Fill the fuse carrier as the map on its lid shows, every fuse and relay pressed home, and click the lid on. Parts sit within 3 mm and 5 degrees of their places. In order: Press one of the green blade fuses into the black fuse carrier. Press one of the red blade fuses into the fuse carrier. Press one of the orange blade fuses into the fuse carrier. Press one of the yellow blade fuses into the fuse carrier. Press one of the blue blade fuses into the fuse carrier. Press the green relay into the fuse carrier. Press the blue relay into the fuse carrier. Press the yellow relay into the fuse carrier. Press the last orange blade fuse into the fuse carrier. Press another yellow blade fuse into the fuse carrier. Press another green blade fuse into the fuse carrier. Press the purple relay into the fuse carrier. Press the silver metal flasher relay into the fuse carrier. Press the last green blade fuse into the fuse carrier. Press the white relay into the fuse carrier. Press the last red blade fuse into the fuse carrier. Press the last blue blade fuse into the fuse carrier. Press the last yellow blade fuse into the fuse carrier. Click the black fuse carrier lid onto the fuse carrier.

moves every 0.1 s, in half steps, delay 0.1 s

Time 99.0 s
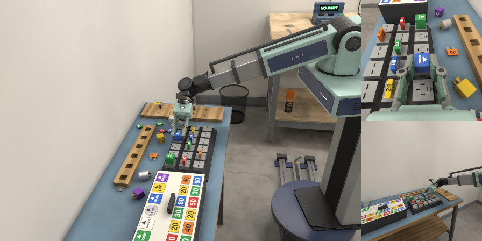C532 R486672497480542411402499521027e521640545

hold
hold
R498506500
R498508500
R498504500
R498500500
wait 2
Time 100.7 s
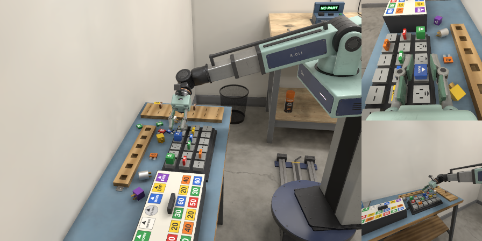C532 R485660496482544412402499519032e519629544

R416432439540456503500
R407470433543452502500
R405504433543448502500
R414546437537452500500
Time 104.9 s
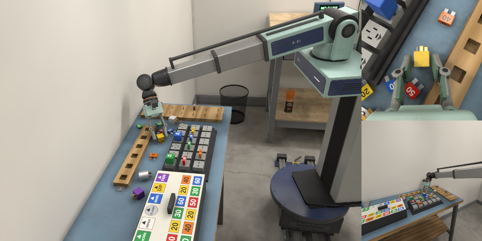C532 R466684512521577440406500467037e478635549

hold
hold
hold
hold
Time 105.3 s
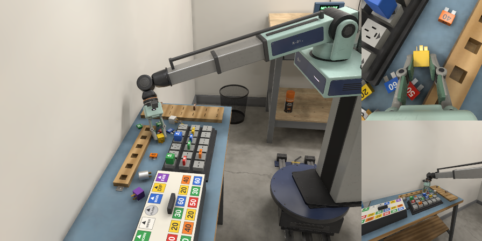C532 R466684512521577440406500467027e478635549

hold
R500498500
R500486500
R500472500499498504500
R506450499494484517500
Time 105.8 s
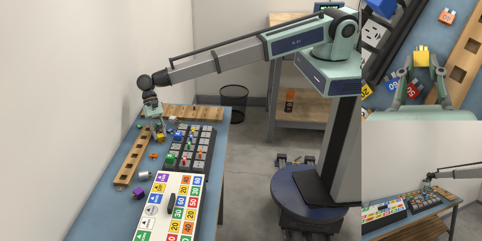C532 R466682512521577440406500467027e478633549

R513434499488468534500
R523432497481448555500
R530442495475434570500
R532454493475426580500
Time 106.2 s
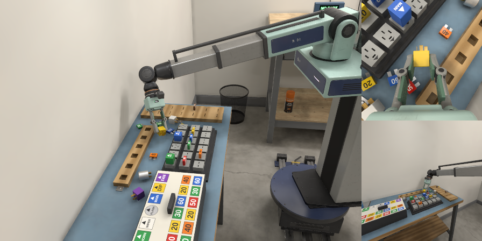C532 R468673511518576438415480451027e481627549

R532464493476424587500
R534470494479422590500
R534476494481422590500
R534480494484424593500
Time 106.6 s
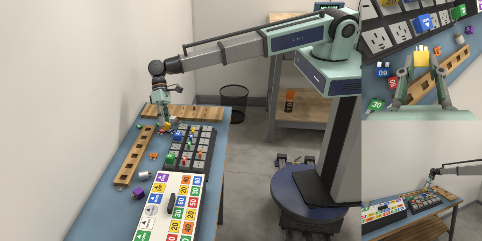C532 R473667510509574433460441429027e491622551

R534484494486424593500
R534486494490426594500
R534488494492426595500
R534492494496426598500
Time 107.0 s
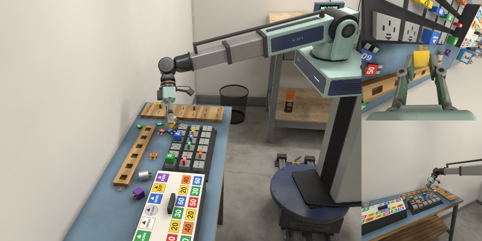C532 R479665509500571430524432431027e502620552

R534494494498426598500
R534498494502430599500
R532500493502432595500
R530504495505440585500
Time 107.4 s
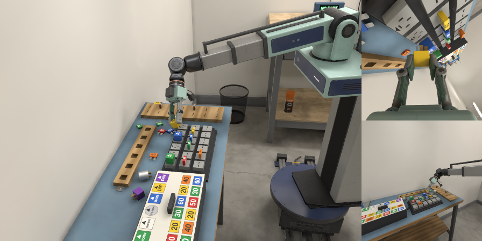C532 R485664508490567427583465457027e515621553

R526508496505450573500
R517516498504466552500
R511518498502478533500
R504516499
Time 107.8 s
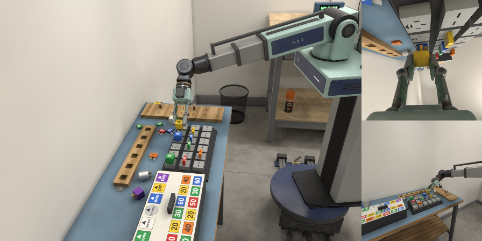C532 R488666508485564425597497477027e521624553

hold
R502504500501498502500
hold
hold
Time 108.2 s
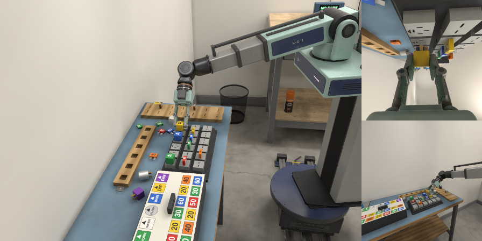C532 R488667508484564425598500480027e522625553

hold
R500504500
R500508500500500502500
R498512500
R500514500
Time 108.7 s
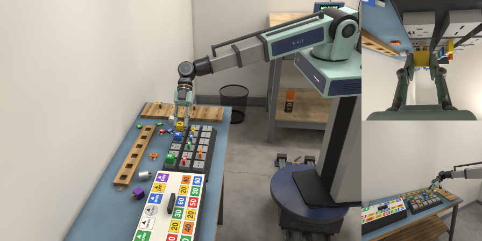C532 R488668508484564425598500480027e522626553

R500514500
R500514500
R500514500
R498518500
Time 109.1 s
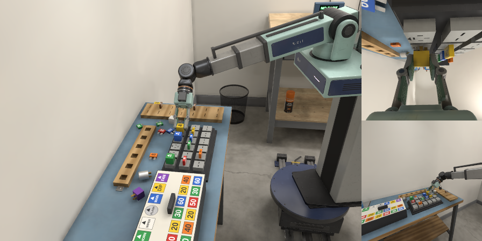C532 R488670508484564425598501480027e522628554

R498524500
R498530500504500499500
R499534498507500497500
R499538498
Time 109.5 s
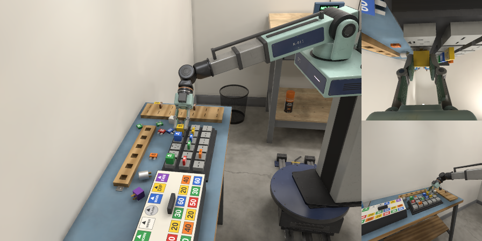C532 R488671508483563424598501479027e522629554

R499538498
hold
hold
R500520498504500499500
R500510500502500500500
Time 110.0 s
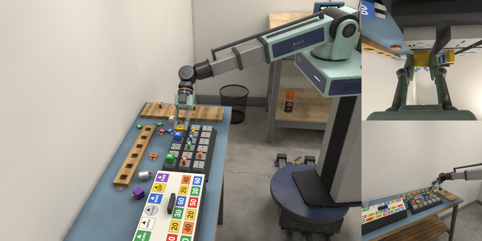C532 R488672508483563424598501479027e522630554

R500502500
R500498500500500500500
R500496500
hold
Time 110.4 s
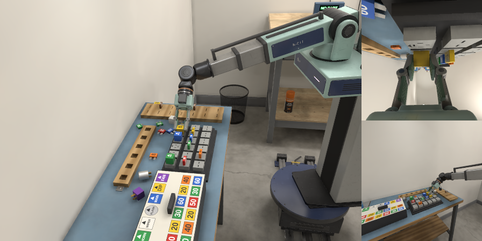C532 R488672508483563424598501479027e522630554

hold
R500498500500500500510
R500496500500500500505
R500484500
R500468500
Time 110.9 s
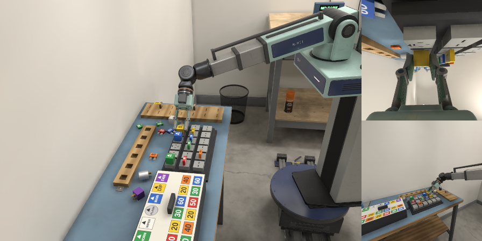C532 R488671508483563424598501479037e522629554

R500440500
R499420498502500500506
R484418488513500499500
R467430474526500496500
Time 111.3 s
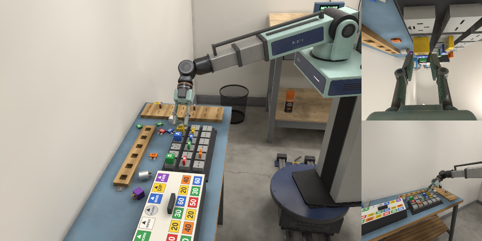C532 R488662508483564425598501479032e522619553

R443454456545498492500
R425476443558496487500
R413500432569496485500
R410520430573496486500
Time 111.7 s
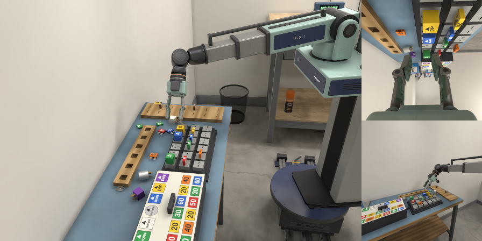C532 R480655501488581442598501481038e509606536

R412546430571496486500
R417568435567496487500
R432588447554496490500
R449596461541498493500
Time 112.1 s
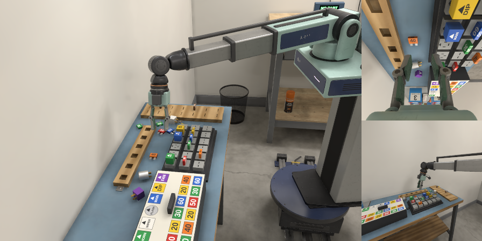C532 R466662490496597477599500484038e490607509

R472584477524498495500
R486562489
R495536497504500499500
hold
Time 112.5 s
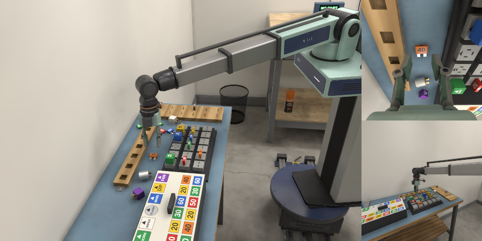C532 R461675486498600491599500485038e485616500

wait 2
R500500500
hold
R500504500
R500510500
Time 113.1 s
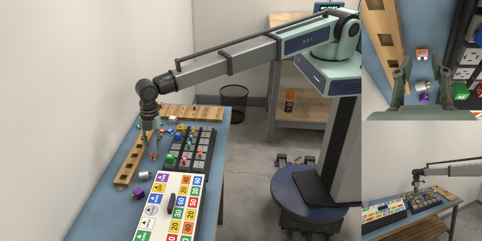C532 R461676486498600491599500484038e485617500

R500522500
R501532502502500500500
R501538502
R501538502
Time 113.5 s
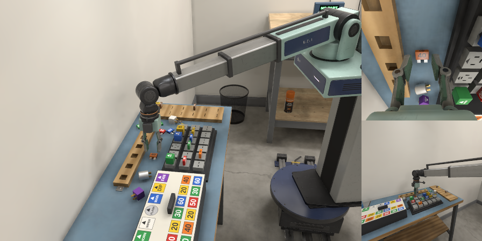C532 R461680486498600492599500484038e485620500

R500532500
R500522500
R500512500
R500506500
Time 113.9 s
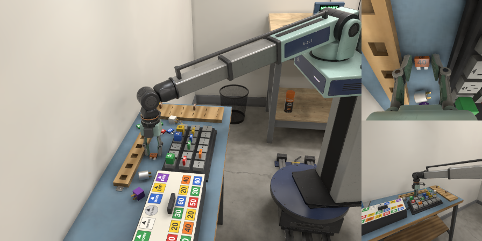C532 R461685486498600492599501484038e485624500

R500502500500500498462
hold
hold
R500500500500500500500
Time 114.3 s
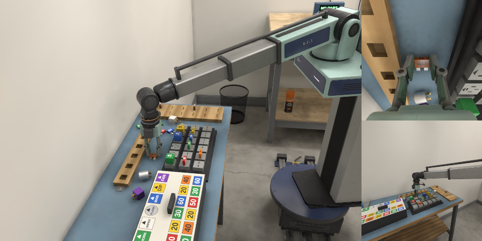C532 R461685486499600492599500484028e485624500

hold
hold
R500492500
R500478500
R505448503501494506500
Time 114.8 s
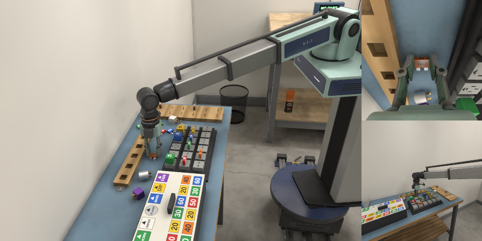C532 R461684486499600492599500484028e485624500

R516416510503486515500
R531396517510472529500
R549396528517460543500
R560408534524448555500
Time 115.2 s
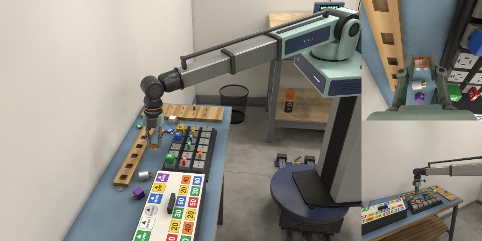C532 R464672488490599494599510493028e490615501

R567424538531442561500
R570440541538440564500
R572454542545440564500
R572464544551442561500
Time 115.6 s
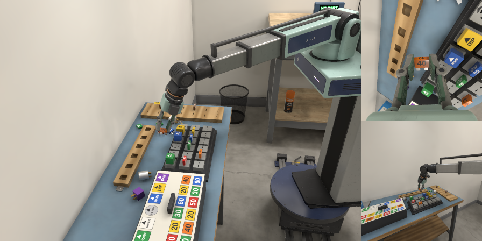C532 R474660494459591502588539528028e516606504

R572472544556446560500
R570480543562450560500
R572488544566454559500
R572494544571460556500
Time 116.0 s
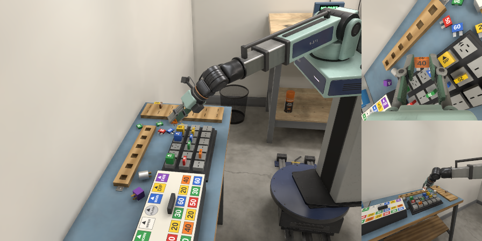C532 R485656501429570510558550564028e544611507

R570502543576466555500
R570512543578472553500
R569522541580476552500
R564536535575482546500
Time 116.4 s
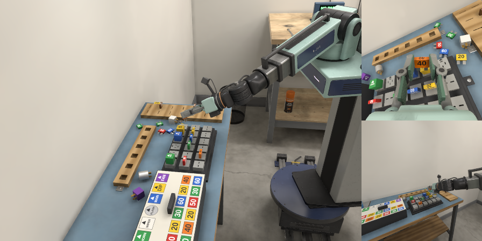C532 R498657510408535519529527592028e570630513

R553548529567488540500
R538554521550494530500
R524552512530496519500
R511540505
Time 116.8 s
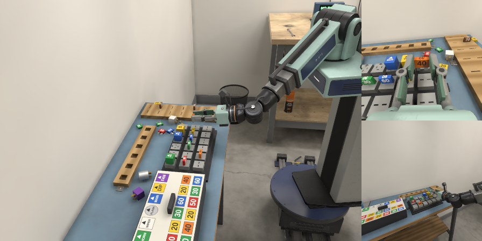C532 R505665514403510520521502598028e579647515

R503524503505500503500
hold
hold
hold
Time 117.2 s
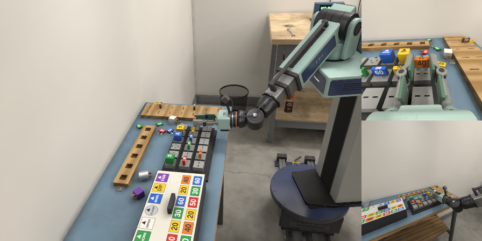C532 R506668514403508521521500598028e579651515

R500500500
hold
R500504498
R503508497500498498500
R503512497
R502512499
R500512500
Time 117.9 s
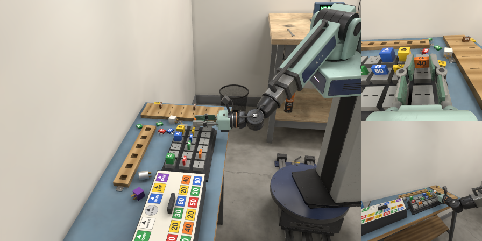C532 R506669514402509520520500598028e579652515

R500514500
R500516500
R500520500
R500522500499500496500
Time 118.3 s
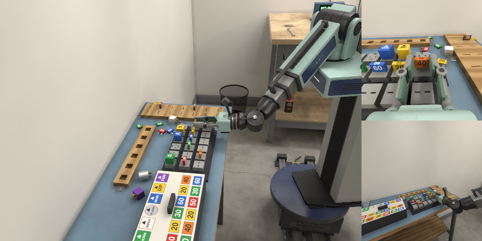C532 R506671514402508520520500598028e579654515

R500526500
R500528500498500491500
R500530500498500489500
R500530500
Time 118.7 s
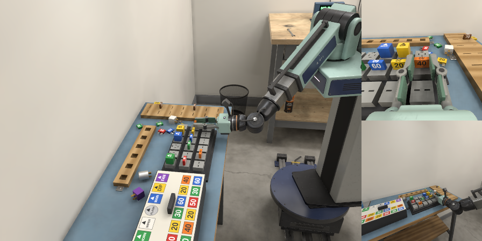C532 R506673514402508520520500598028e579655515

hold
R498502500500500500500
hold
hold
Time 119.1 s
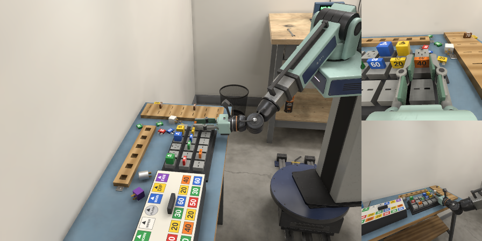C532 R506673514402508520520500598028e579655515

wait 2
R498504500500500498500
R498506500
R498504500
R498500500
R498498500
hold
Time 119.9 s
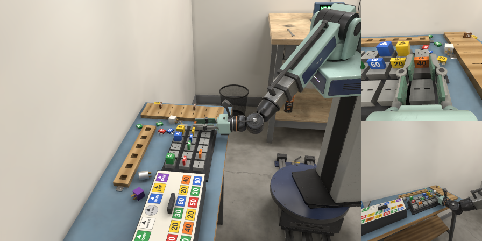C532 R506673514402509520520500598028e579655515

hold
R498500500500500500510
R498498500501500502505
R500488500
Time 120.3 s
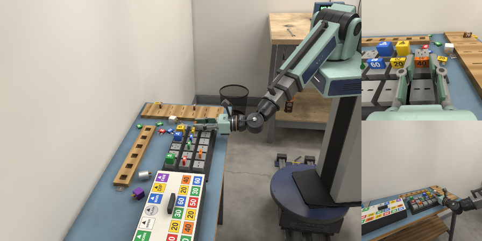C532 R506673514403509520520500598036e579655515

R500470500500500500496
R497442503496500491500
R491420510490500479500
R485422519482502465500
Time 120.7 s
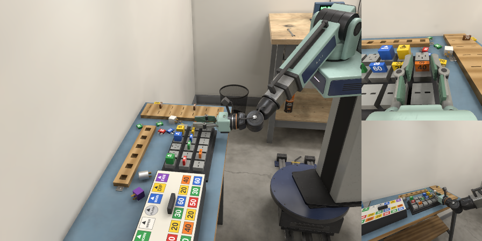C532 R506668514403511520520500598034e578647516

R480436524476504451500
R477454528470506442500
R475468529469506439500
R475480529468508435500
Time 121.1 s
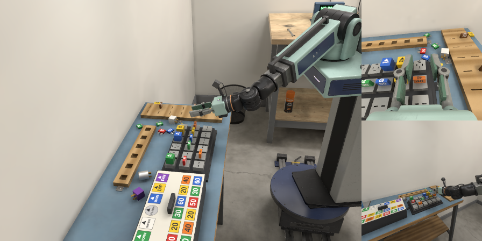C532 R502658518410539520524506597034e572625520

R472490531468510433500
R470498530467512429500
R470504530468514427500
R470512530468514425500
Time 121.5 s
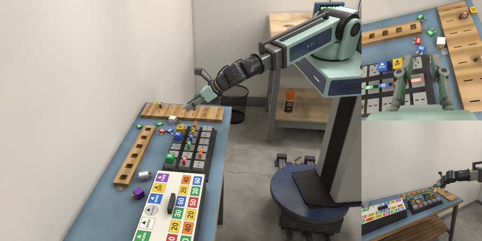C532 R498656523428567517533511594034e561613524

R470520530471516423500
R468532530473518424500
R468546532477518425500
R470562530481518432500
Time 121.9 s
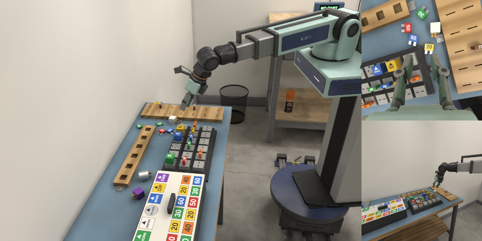C532 R493659529468594508547509588034e531604533

R478576526486514445500
R486578517491510461500
R493566511495506476500
R497546505
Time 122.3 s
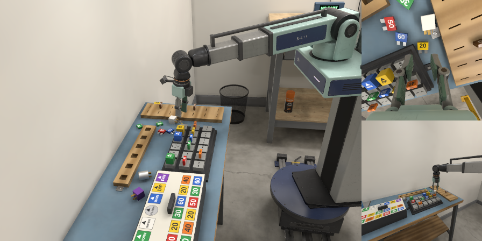C532 R489671532497600501555500584034e514612538

R497526503499502496500
R500510500
R500504500
hold
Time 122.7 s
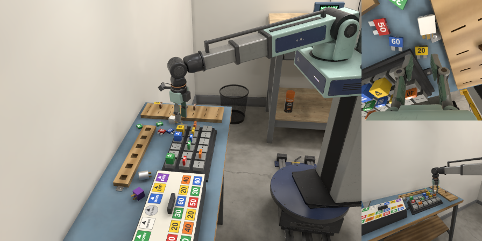C532 R489675533501600501556499583034e512615538

hold
R500508500500500500466
R500516500500500502500
R498528500
R498538500
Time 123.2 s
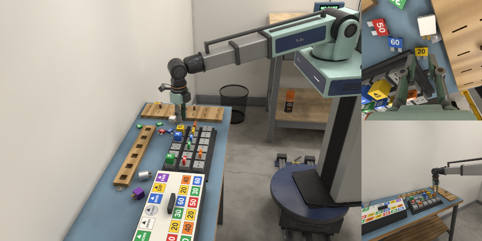C532 R489677533501600500556499583014e513616538

R498536501500498502500
R500530502
R500522500
R502518500500502500500
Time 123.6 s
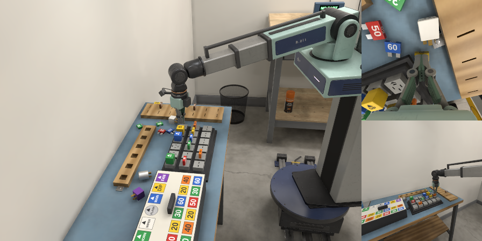C532 R489682533500600500555500583000e513621538

R500512500500506500500
R500506502500512500500
R500504502500516500500
R500504502500520500500
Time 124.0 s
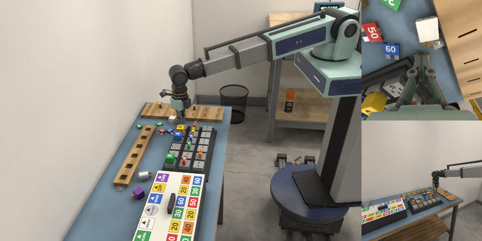C532 R489683533500600500558500581000e513622538

R500504502500524500500
R501504504500530500500
R501504504500534500500
R501504504500536500500
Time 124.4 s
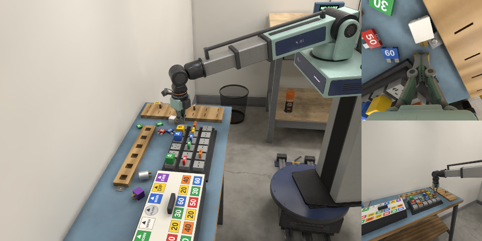C532 R489683534500600500569500573000e513622539

R501504504500534500500
R501504504500532500500
R501504504500526500500
R501504504500520500500
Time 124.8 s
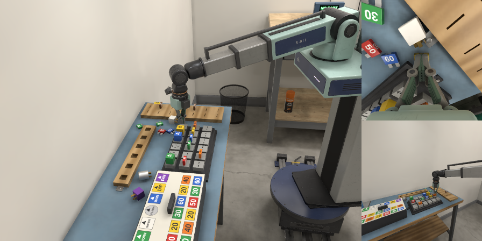C532 R489683534500600500582500558000e513622540

R499504504
hold
R500498502
R500492502500502500532
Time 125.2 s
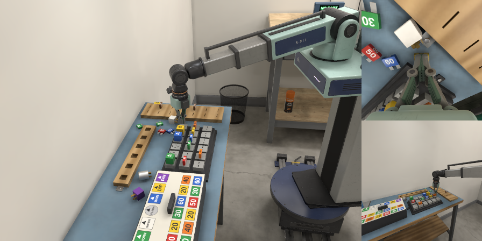C532 R489683535500600500584501554000e513622540

R500480502
R500470500
R500468500
R500472500
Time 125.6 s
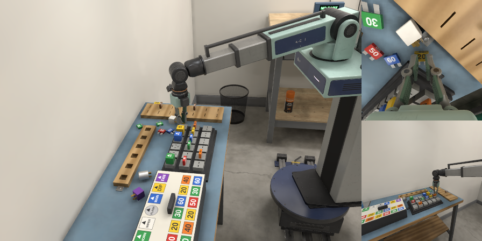C532 R489680535499600500585501553025e513620540

hold
R500490500
hold
hold
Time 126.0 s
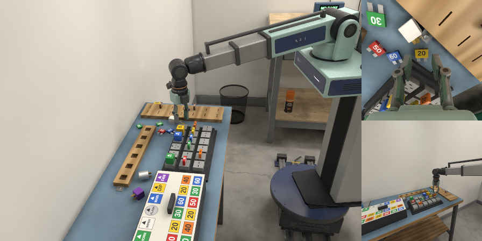C532 R489677535500600500585501553038e513617540

hold
R500506502498498500500
R497512503497498497500
R494520507491498494500
R494526509488500491500
